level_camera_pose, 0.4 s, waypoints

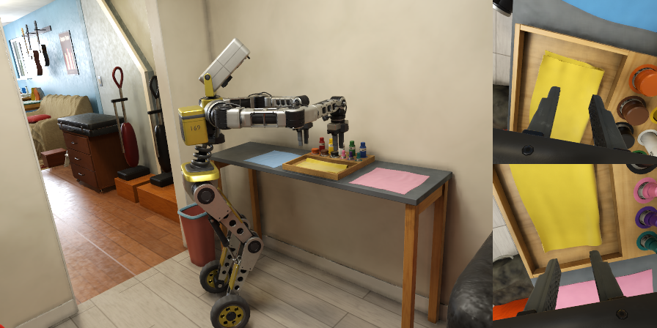R 395 471 1701, 0 100 0, 72 0 69, 36. L 251 472 1850, 0 100 0, 72 0 69, 36. Base. Camera 598, -3 29 96, 100 9 0
R599618675500600500572500569036 L563618712500600500572500569036 B500500500

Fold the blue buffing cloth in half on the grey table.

R594617679500600500575500566039 L560617718500600500576500565040
